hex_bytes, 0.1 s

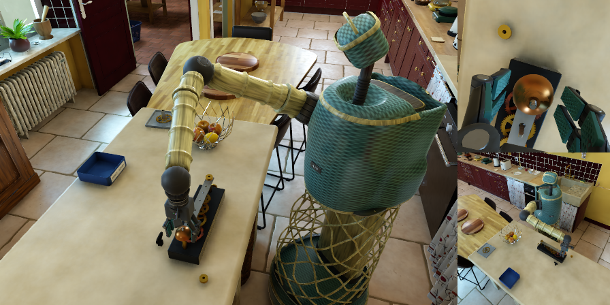R -156 900 735, 0 100 0, -97 0 25, 76. Base. Camera 1037, 0 61 79, 100 0 0

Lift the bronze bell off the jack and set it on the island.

80A8047FE7E5805800AD7800800800
